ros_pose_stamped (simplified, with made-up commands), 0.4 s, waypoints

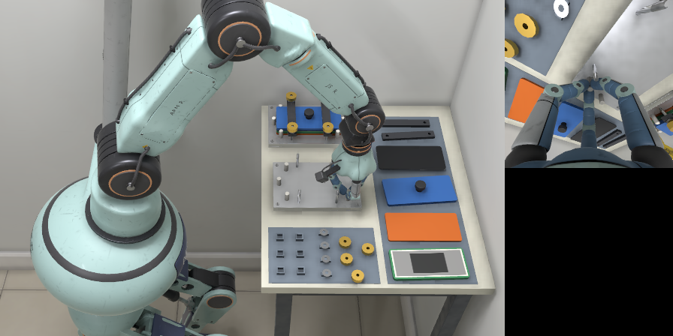R 412 66 42, 1 0 -100, -10 100 0, 3, tips 0 -7 145, 10 6 145, -9 5 146. Base. Camera 194 -843 1209, 0 64 -77, 100 -1 -1
pose: {position: {x: 0.4115, y: 0.0659, z: 0.0423}, orientation: {x: -0.048, y: 0.999, z: -0.001, w: 0.003}}
gripper: {position: 0.0031}
thumb: {thumb_x: 0.0000, thumb_y: -0.0075, thumb_z: 0.1454}
index: {index_x: 0.0096, index_y: 0.0057, index_z: 0.1455}
middle: {middle_x: -0.0086, middle_y: 0.0051, middle_z: 0.1456}
base: {forward: 0.0000, left: 0.0000, turn_left: 0.000}

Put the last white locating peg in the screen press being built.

pose: {position: {x: 0.4120, y: 0.0654, z: 0.0328}, orientation: {x: -0.048, y: 0.999, z: -0.001, w: 0.002}}
gripper: {position: 0.0208}
thumb: {thumb_x: 0.0000, thumb_y: 0.0129, thumb_z: 0.1320}
index: {index_x: -0.0189, index_y: -0.0089, index_z: 0.1235}
middle: {middle_x: 0.0194, middle_y: -0.0099, middle_z: 0.1236}
base: {forward: -0.0002, left: 0.0000, turn_left: 0.000}
